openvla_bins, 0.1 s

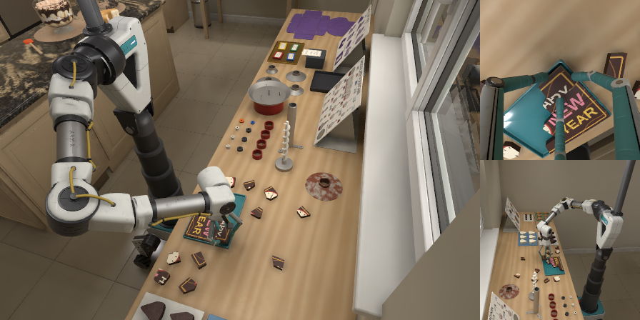R -62 266 1075, 5 69 72, -100 4 3, 45, tips 0 -29 199, 25 14 199, -25 15 200. Base. Camera 1002, -5 -69 -72

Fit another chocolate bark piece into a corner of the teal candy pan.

128 130 129 128 128 128 45 128 128 128 128 128 128 128 128 128 128 128 128
